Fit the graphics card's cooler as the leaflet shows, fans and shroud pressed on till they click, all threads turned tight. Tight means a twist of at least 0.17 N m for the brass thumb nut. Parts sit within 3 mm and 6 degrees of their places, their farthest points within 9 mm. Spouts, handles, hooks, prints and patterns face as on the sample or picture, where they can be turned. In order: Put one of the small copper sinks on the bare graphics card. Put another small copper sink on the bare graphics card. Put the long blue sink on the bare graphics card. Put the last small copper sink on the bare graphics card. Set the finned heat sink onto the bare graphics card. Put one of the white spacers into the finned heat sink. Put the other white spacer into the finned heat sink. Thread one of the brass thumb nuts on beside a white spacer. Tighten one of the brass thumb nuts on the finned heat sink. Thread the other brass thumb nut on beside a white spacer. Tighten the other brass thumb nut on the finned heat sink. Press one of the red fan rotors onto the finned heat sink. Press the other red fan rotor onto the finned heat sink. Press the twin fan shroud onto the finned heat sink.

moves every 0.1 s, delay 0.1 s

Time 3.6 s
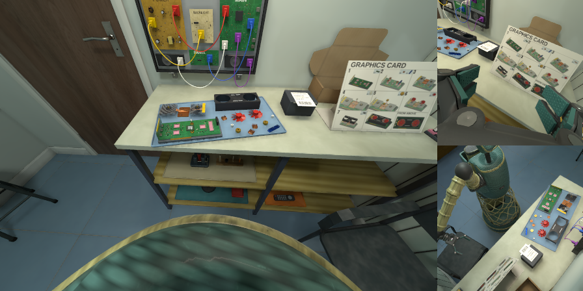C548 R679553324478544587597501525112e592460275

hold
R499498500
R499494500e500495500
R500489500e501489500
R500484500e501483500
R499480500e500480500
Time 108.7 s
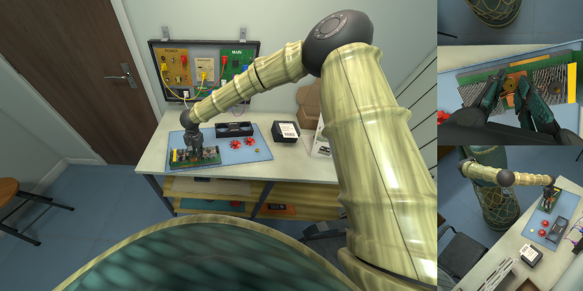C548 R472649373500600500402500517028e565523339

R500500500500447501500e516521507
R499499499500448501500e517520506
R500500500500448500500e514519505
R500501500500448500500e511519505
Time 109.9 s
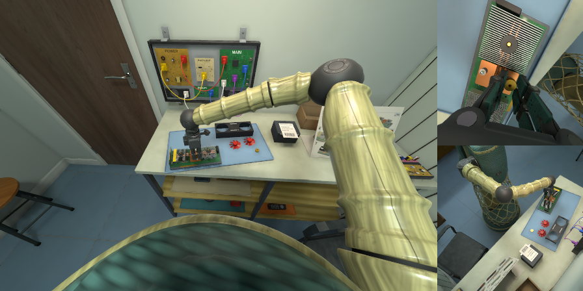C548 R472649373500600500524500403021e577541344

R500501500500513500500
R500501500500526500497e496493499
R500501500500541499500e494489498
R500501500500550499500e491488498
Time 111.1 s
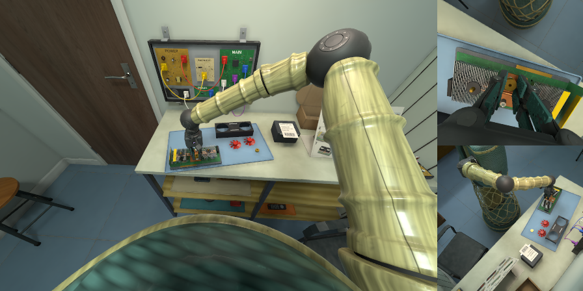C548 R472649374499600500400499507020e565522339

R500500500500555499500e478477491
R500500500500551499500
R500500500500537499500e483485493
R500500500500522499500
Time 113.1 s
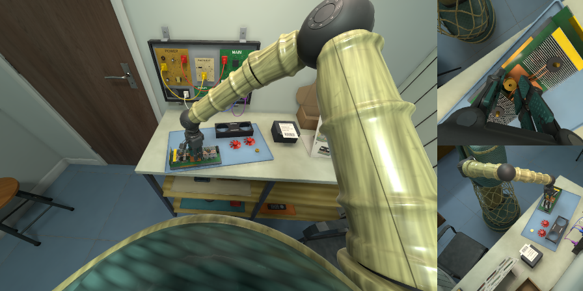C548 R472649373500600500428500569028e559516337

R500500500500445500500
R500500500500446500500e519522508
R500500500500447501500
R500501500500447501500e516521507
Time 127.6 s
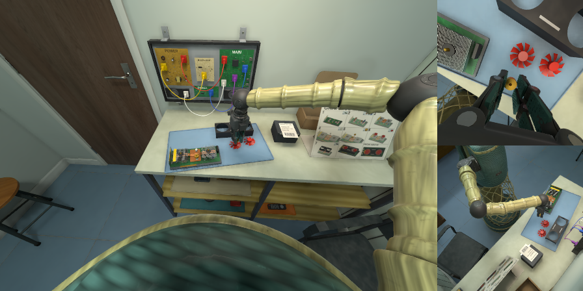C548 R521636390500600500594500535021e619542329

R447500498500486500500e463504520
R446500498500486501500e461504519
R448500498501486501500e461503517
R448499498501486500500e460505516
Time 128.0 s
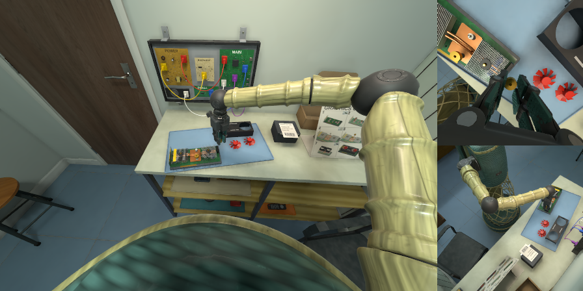C548 R498636389500600500584500554021e601544338

R449501497500483500500e460507515
R452504497500481501500e462509513
R458506498500486501500e467508510
R467509498501493500500e472509508
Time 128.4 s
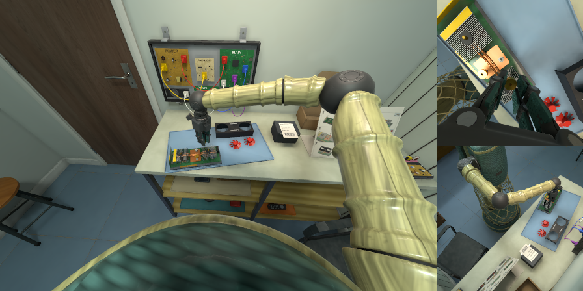C548 R477637388500600499569500573021e584548344

R478512499
R487514499
R494512500
R498509500
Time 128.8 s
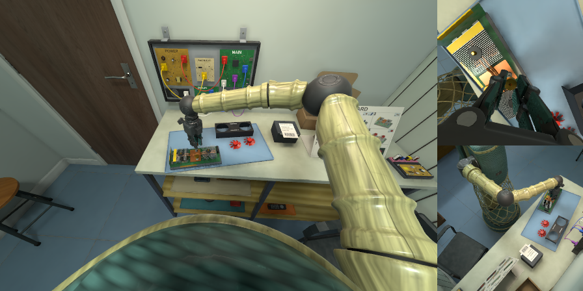C548 R470643388501600500567499574021e577551345

R500506500
R500503500
R500501500
hold
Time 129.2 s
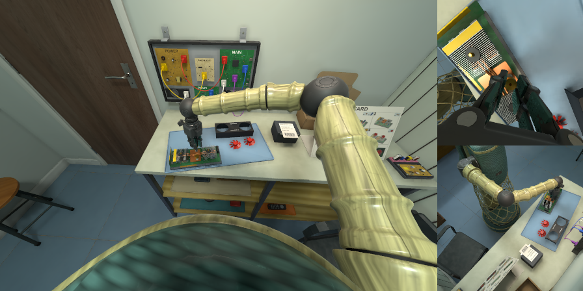C548 R470645388500600500567499574021e577552346

hold
R499503499
R499505498
R499506499
R500506500
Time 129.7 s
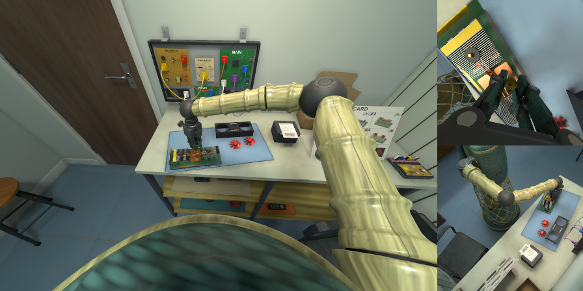C548 R470647388500600501567499574021e577552346

R500505500
R500504500
Re503505500
hold
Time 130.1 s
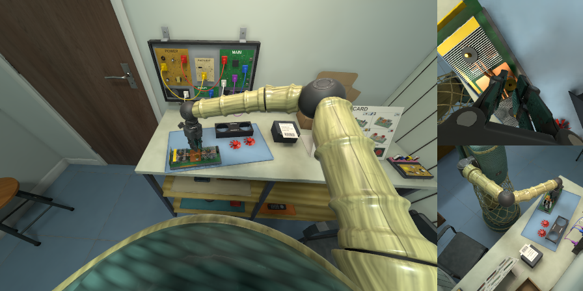C548 R470648388500600500567499574021e577554346

hold
hold
R499502500
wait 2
R499503500500511500500
R500503500500524500500e499498500
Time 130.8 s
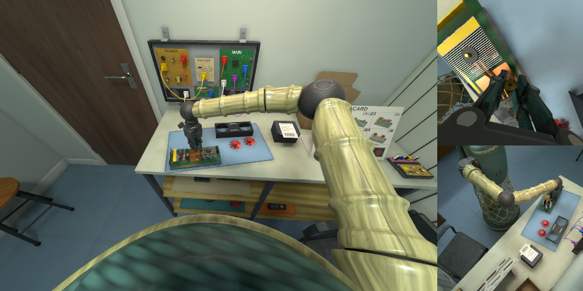C548 R470648388500600500569500573021e576554346

R500503500500537500500
R500503500500546500500e498493499
R500503500500551500500
R500502500500552500500e496491499
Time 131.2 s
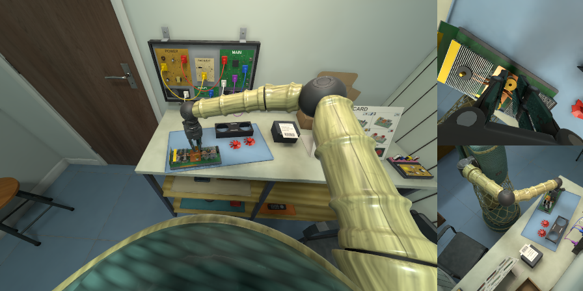C548 R470648388500600500597500523021e575550346

R500502500500553500500
R500502500500553500500e494490499
R500502500500553499500
R500502500499553499500e492490499
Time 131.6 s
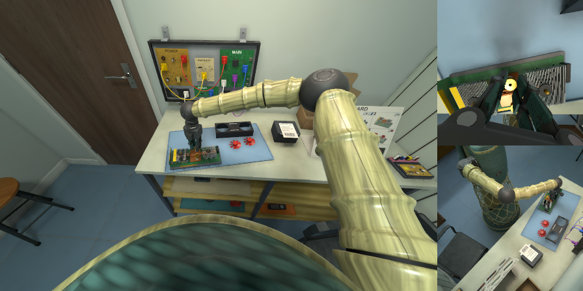C548 R470648388500600501585501447021e573545345

R500502500499554499500
R501502499499554499500e492487498
R501502499500553499500
R501502499499553499500e489485497
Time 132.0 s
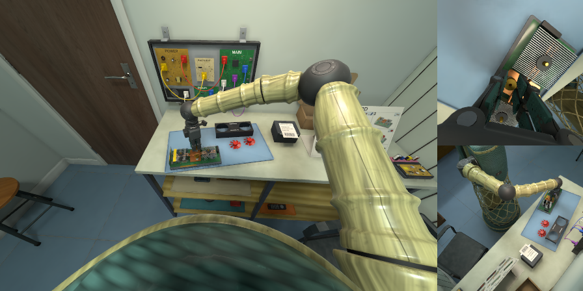C548 R470648388499600501521501402021e570539344

R501502499499553499500e489487497
R501502499499553499500
R501502499499553499500e486484496
R500502498499555499500
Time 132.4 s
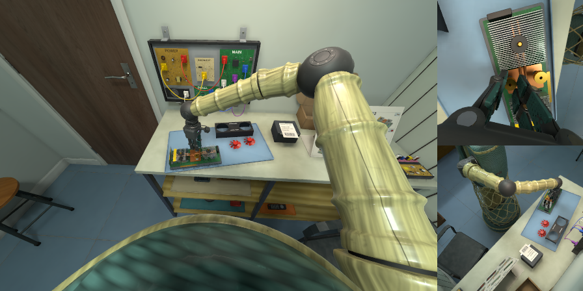C548 R470648388499600501445500416021e565531342

R500502498499556499500e483482495
R500502498499556499500
R500502498499556500500e481481493
R500502498500556500500
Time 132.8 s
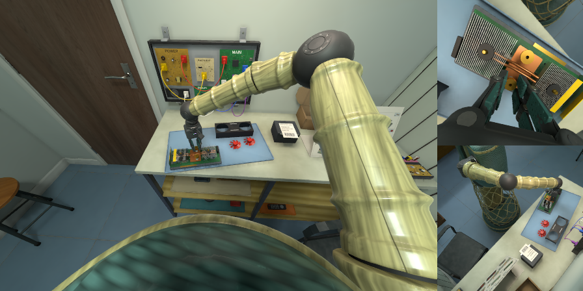C548 R470648388500600500401500484021e557523340

R500502498500555499500e477481491
R500502498499555499500
R500502498499556499500
R500502498500556499500e469481488
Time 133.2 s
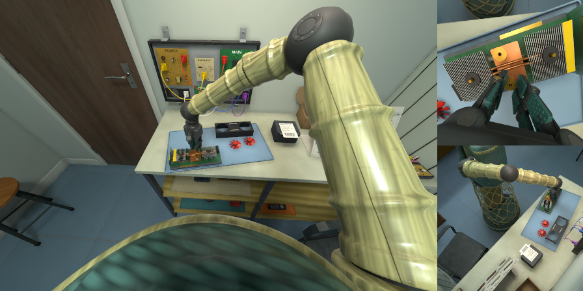C548 R470648388499600500422499562021e546514335

R499502498500552499500e474486490
R499502499499541499500e488495496
R499502499499528499500e500503502
R500502499499514499500
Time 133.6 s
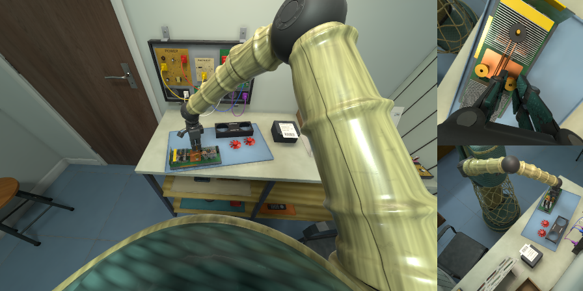C548 R470648388500600501479499598021e541511333

hold
R499502499500501500500
hold
hold
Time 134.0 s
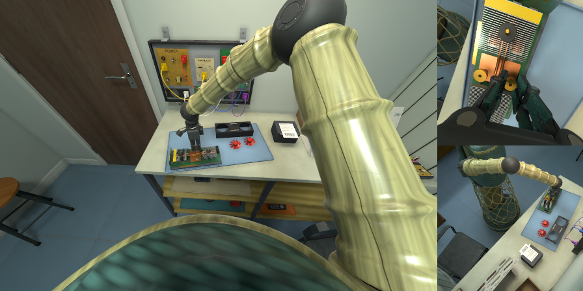C548 R470648388500600501487499599021e541511333

R500502499499499500510
R500502499499496500507
R500502499500488500500e508506504
R500500500500477500500
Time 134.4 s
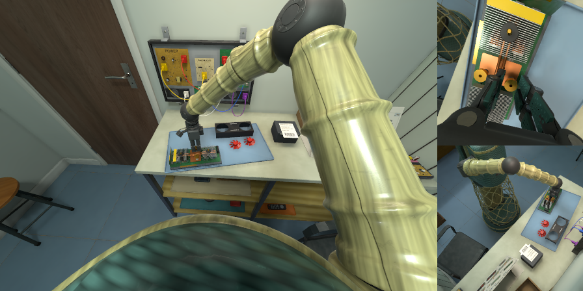C548 R470649388500600500478500598028e543512334

R500500500500463501500e521514509
R500500500500451501500
R500500500500446500500e526521511
R500500500500445500500
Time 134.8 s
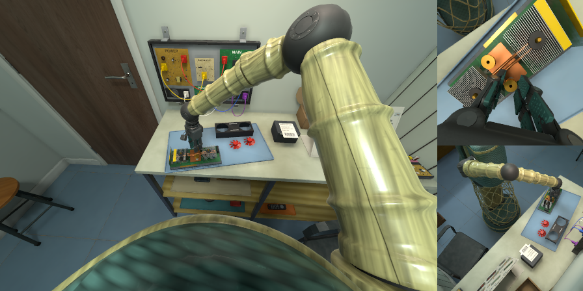C548 R470649388500600500422500562028e552519338

R500500500500446501500e523521509
R499500500500445501500e522523509
R500500500500445500500
R500500500500445500500e516520506
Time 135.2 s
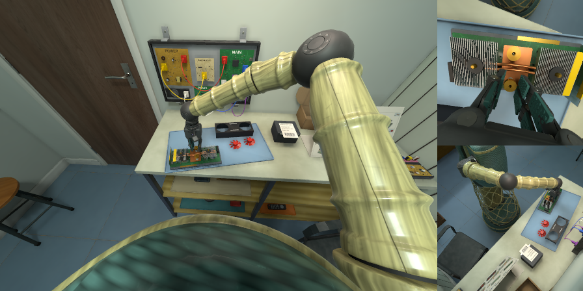C548 R470649388500600500401500484028e561528341

R499500500500446500500e516521506
R500501499500447501500
R500500500500448501500e513517504
R499500500501448500500e511518504
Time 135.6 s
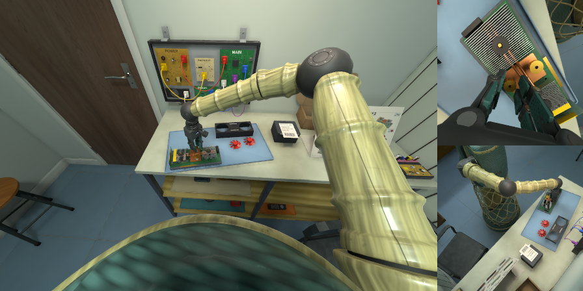C548 R470649388500600500443500418028e568537344

R500500500501447500500
R500500500500447500500e508515503
R500500499500448500500
R500500499500448500500e508514502
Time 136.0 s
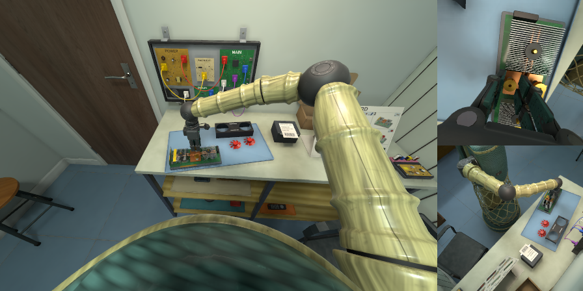C548 R470649388500600500519500402028e572543345

R499500500500448501500
R500501500500448500500e507515502
R500499500500447500500
R500500499500447500500e507512501
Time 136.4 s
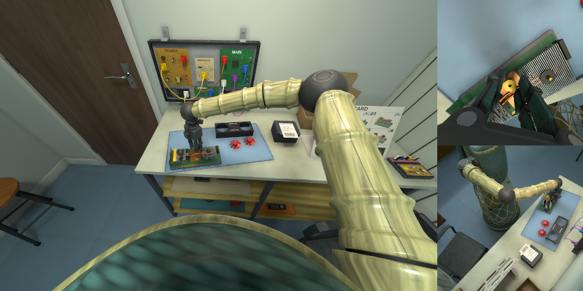C548 R470649388500600500583500444028e574549346

R500500500500448500500
R500500500500450501500e505510501
R500500500500450501500e506512501
R500500500500450500500
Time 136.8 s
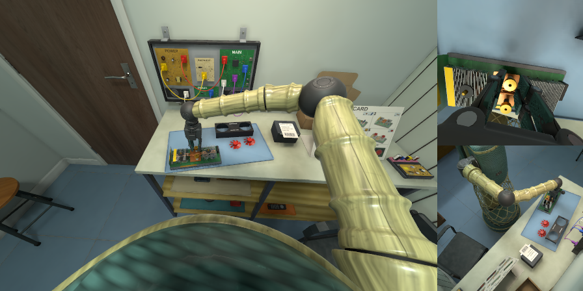C548 R470649388500600500598500519028e577554346

R500500500500452500500e502509501
R499500500500460500500
R500501500500471500491
R500500500500485500500e501503500
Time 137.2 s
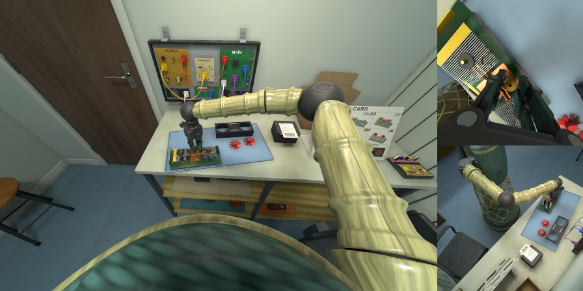C548 R470649388500600500571500571027e577556346

R500500499500498500500
R500500499500512500500
R500500500500523500500e499497500
R500500500500536500500
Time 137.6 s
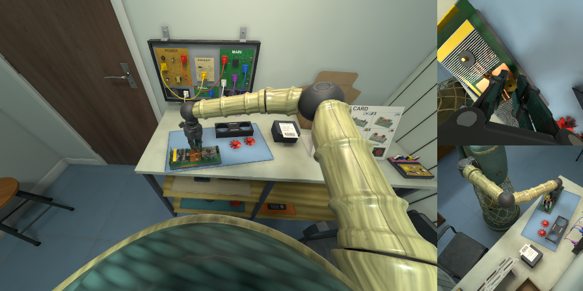C548 R470649388500600500580500561021e577556346

R500500500500545500500e496493500
R500500500500549500500e496494500
R500500500500551500500e498492499
R500500500500551499500e496491499
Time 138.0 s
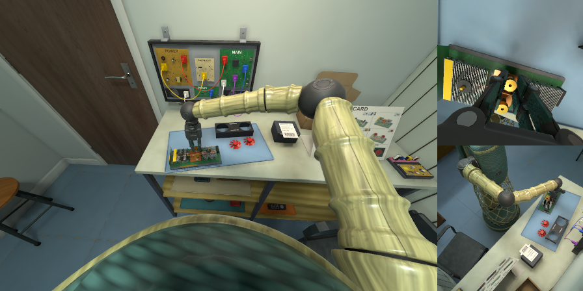C548 R470649388499600500600501493021e576552346

R500500500500552499500
R500500500500552500500e495489499
R500500500500552499500e495491499
R500500500500553499500
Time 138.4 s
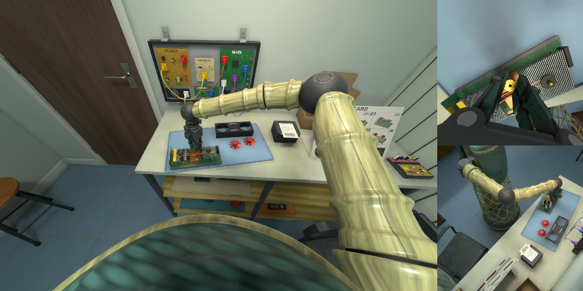C548 R470649388500600500566500425021e574548346

R500500499500553499500e493486498
R500500499500553499500
R500500499500552499500e492487498
R500500499499552500500
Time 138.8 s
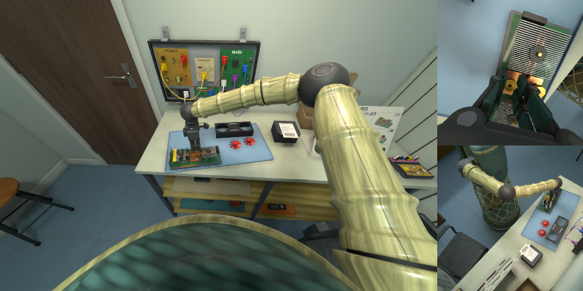C548 R470649388500600501492501400021e571542345

R501500499499552500500e490484497
R500500499499552499500e490483496
R500500499499553499500e488483496
R500500499499553499500e487483496
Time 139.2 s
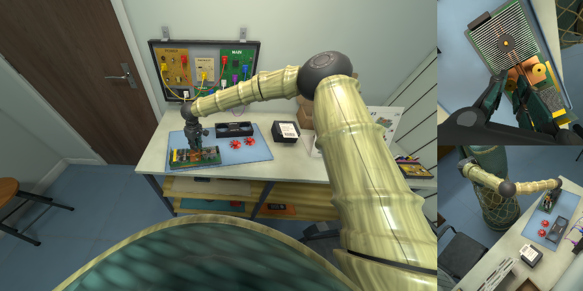C548 R470649388499600500423500436021e567535343

R500500499499553499500e486484496
R500500499499552499500
R500500498500553499500e483481494
R500500498500555499500
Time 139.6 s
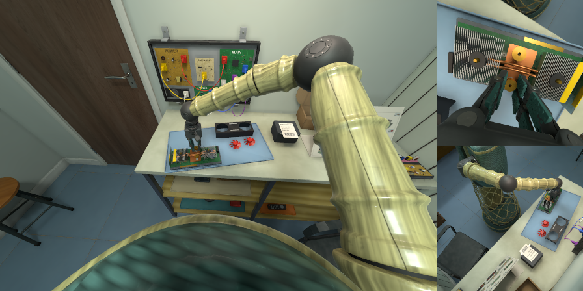C548 R470649388499600501400499510021e560527341

R500500498499555499500e479479492
R500500498499555499500
R500500498499555499500e476480490
R500500498499554499500
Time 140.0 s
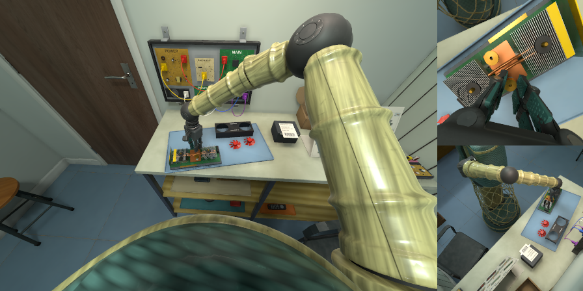C548 R470649388500600500441499581021e551517337

R500500499499544499500e479485491
R499500499500532499500
R499500499500517500500
hold
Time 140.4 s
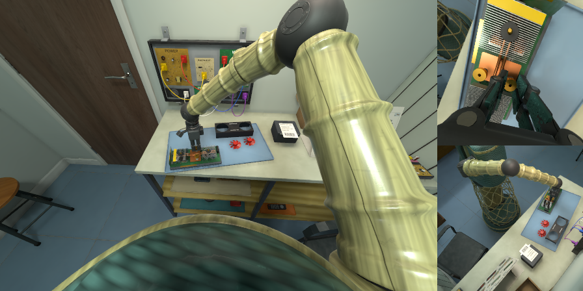C548 R470649388500600500486500599021e543512334

hold
R500499499500499500507
R500499499500496500500
R500499500500487500500e509506504
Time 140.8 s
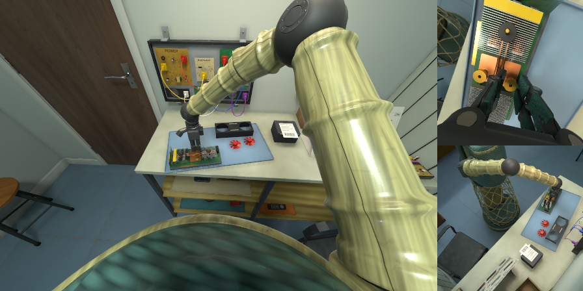C548 R470649388500600500485500599028e543512334

R500500500500477500500
R501500500500463500500e520515509
R500500500500451500500
R500500500500445500500e525522511
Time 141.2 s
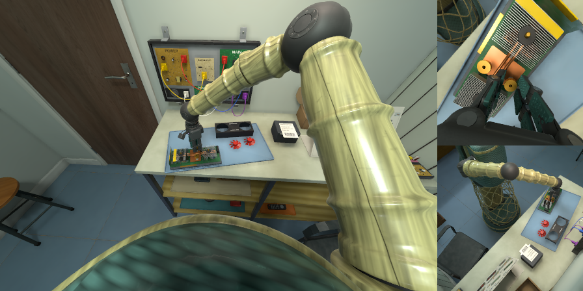C548 R470649388500600500437500577028e551518337

R500500500500445500500
R500500500500445501500e522522509
R499500500500446501500e521522508
R500500500500446500500e518521507
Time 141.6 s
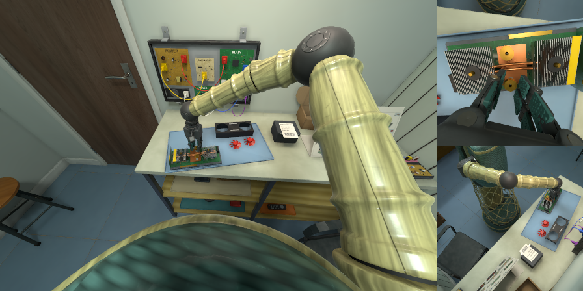C548 R470649388500600500400500505028e561527341

R500500500500447500500
R499500499500447500500e514519505
R499500500500448500500
R501501500500448500500e512518504
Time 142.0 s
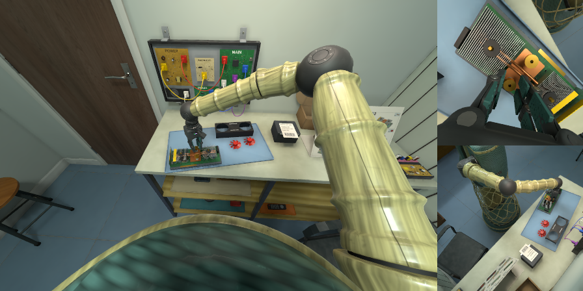C548 R470649388500600500427500432028e567535343

R500500500500447501500
R500500499500447501500e512516503
R500500500500448500500e510516503
R499500500500448500500
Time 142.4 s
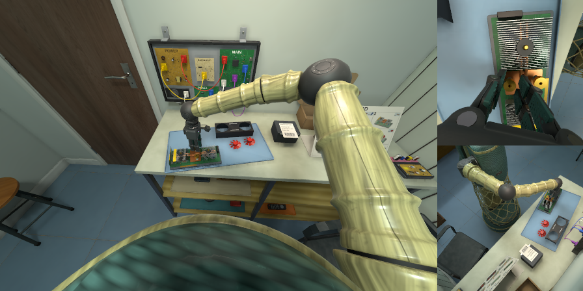C548 R470649388500600500497500400028e572543345

R499500500500448500500e507514502
R500500500500448501500
R501500500500448501500e508512501
R500500500500448500500e506512501
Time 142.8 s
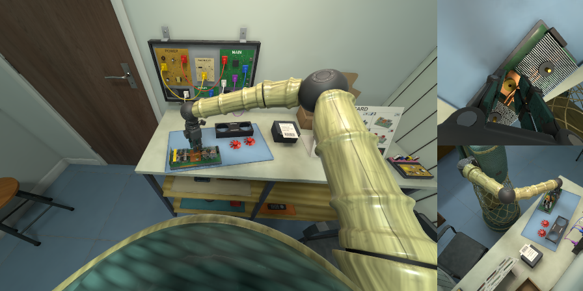C548 R470649388500600500569500427028e574548346

R499501499501447500500
R499500500500448501500e505510501
R500499500500449500500e506512501
R501500500500449500500
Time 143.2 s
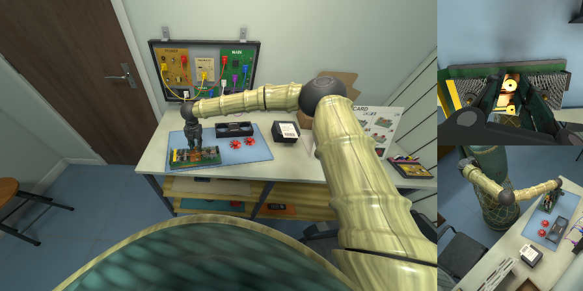C548 R470649388500600500600500498028e576553346

R500500500500450501500e503509501
R499500499500451500500e503511501
R500500500500459500500
R500500500500470500491
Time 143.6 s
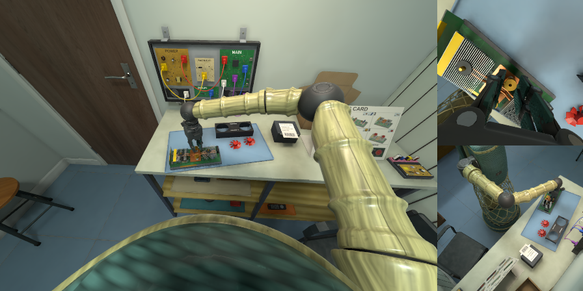C548 R470649388500600500578500563028e578557346

R500500500500484500500
R499500499500497500500
R499500499500510500500e501502500
R500500500500522500500
